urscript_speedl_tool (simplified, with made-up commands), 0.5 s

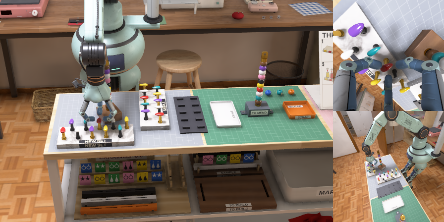R -226 905 1357, 0 100 1, 84 0 54, 34, tips 0 -24 132, 22 13 132, -22 13 133. Base. Camera 965, 1 54 84, 100 -1 0

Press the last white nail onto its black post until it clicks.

speedl(in_tool([0.000, -0.001, 0.010, 0.00, 0.00, 0.00]), a=5)
rq_move(194)
set_thumb([0.000, 0.000, 0.000])
set_index([0.000, 0.000, 0.000])
set_middle([0.000, 0.000, 0.000])
set_base([0.000, 0.000, 0.000])
